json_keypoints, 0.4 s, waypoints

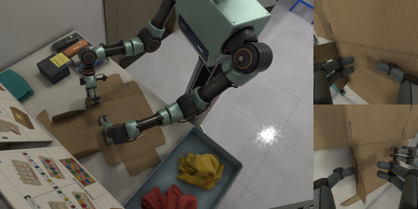R 551 -90 68, 16 50 -85, -7 86 50, 46, tips 0 -32 130, 12 31 131, -12 31 131. L 550 54 27, 14 -54 -83, 12 84 -53, 46, tips 0 32 130, 12 -31 131, -12 -31 131. Base. Camera 642 524 1080, -32 -40 -86, -89 45 12
{"right": {"points": [531.2, -150.1, 170.4, 553.1, -118.3, 52.2, 548.5, -61.6, 84.8], "thumb": [0.0, -32.1, 129.6], "index": [11.5, 30.7, 130.6], "middle": [-11.5, 30.6, 130.7]}, "left": {"points": [533.2, 119.4, 126.4, 553.9, 82.0, 9.6, 546.3, 26.9, 44.3], "thumb": [0.0, 31.7, 130.2], "index": [11.5, -31.1, 130.7], "middle": [-11.5, -30.8, 130.8]}, "base": [0.0, 0.0, 0.000]}

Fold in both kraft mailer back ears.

{"right": {"points": [533.4, -116.3, 153.1, 555.2, -74.5, 38.7, 550.5, -24.2, 72.2], "thumb": [0.0, -33.2, 129.7], "index": [11.5, 23.2, 130.5], "middle": [-11.5, 22.8, 130.8]}, "left": {"points": [531.6, 118.8, 118.1, 550.9, 78.4, 2.0, 543.5, 24.1, 38.2], "thumb": [0.0, 32.7, 131.3], "index": [11.5, -30.8, 130.6], "middle": [-11.5, -30.9, 130.7]}}
